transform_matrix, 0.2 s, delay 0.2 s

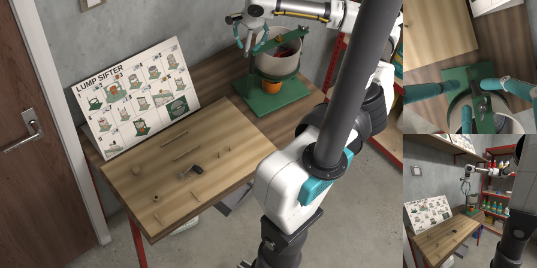R 552 -408 312, 10 -5 -99, 61 -79 10, 34, tips 0 -22 199, 20 12 200, -24 9 200. Base. Camera -273 545 1543, 44 -40 -81, -67 -74 0
matrix: 0.788 0.607 0.104 0.552 0.614 -0.788 -0.046 -0.408 0.054 0.101 -0.993 0.312; gripper: 0.034; thumb: 0.000 -0.022 0.199; index: 0.020 0.012 0.200; middle: -0.024 0.009 0.200
base: 0.000 0.000 0.000

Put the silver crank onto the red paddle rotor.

matrix: 0.290 0.915 0.279 0.531 0.957 -0.280 -0.075 -0.350 0.010 0.289 -0.957 0.283; thumb: 0.000 -0.023 0.199; middle: -0.021 0.011 0.200
